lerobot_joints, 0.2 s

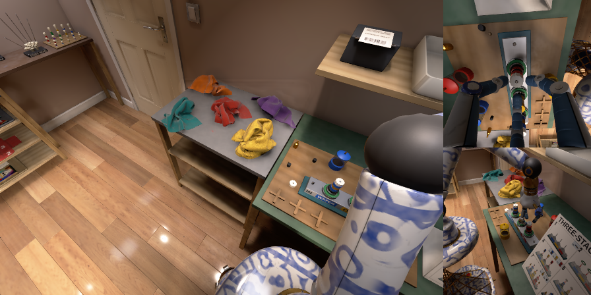R joints -30 33 -67 104 33 66 167, 468 -145 144, 0 -1 -100, -82 57 0, 35, tips 0 -25 146, 22 12 147, -22 13 147. Torso joints 464. Base. Camera 4 192 683, 53 34 -78, 54 -84 0
{"j1.pos": -30.3, "j2.pos": 32.8, "j3.pos": -66.5, "j4.pos": 103.7, "j5.pos": 32.7, "j6.pos": 65.6, "j7.pos": 167.4, "grip.pos": 25, "thumb_x.pos": 0.0, "thumb_y.pos": -25.4, "thumb_z.pos": 146.3, "index_x.pos": 22.0, "index_y.pos": 12.5, "index_z.pos": 146.5, "middle_x.pos": -22.0, "middle_y.pos": 13.1, "middle_z.pos": 146.6, "t1.pos": 464.3, "forward.pos": 0.0, "left.pos": 0.0, "turn_left.pos": 0.0}

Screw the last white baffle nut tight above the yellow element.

{"j1.pos": -34.2, "j2.pos": 29.8, "j3.pos": -66.7, "j4.pos": 104.2, "j5.pos": 29.7, "j6.pos": 65.9, "j7.pos": 153.8, "grip.pos": 27, "thumb_x.pos": 0.0, "thumb_y.pos": -26.9, "thumb_z.pos": 146.3, "index_x.pos": 22.9, "index_y.pos": 13.1, "index_z.pos": 146.6, "middle_x.pos": -23.6, "middle_y.pos": 13.9, "middle_z.pos": 146.6, "t1.pos": 463.4, "forward.pos": 0.1, "left.pos": -0.1, "turn_left.pos": 0.0}
